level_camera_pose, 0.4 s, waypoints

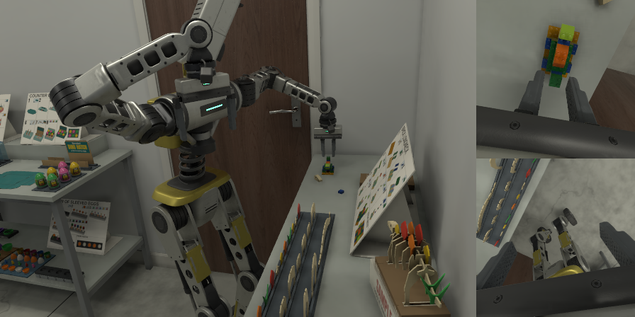R -91 232 847, 0 100 0, -90 0 -44, 110. L 328 577 1540, 0 100 0, -96 0 29, 30. Base. Camera 651, -3 34 94, 100 10 0
R477558462500600500410500456110 L582644635500600500404500529030 B500500500

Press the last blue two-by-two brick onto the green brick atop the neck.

L581646595500600500421500561030
